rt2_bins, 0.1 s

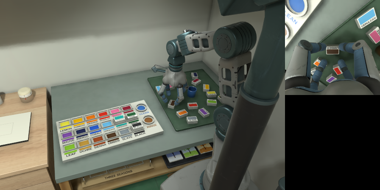R 520 -59 57, 0 0 -100, 1 -100 0, 54, tips 0 -36 157, 37 0 158, 0 37 157, -36 0 158. Base. Camera -250 427 774, 72 -31 -62, -39 -92 0

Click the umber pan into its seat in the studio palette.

0 128 128 122 128 128 128 169 128 128 128 128 128 128 128 128 128 128 128 128 128 128 128
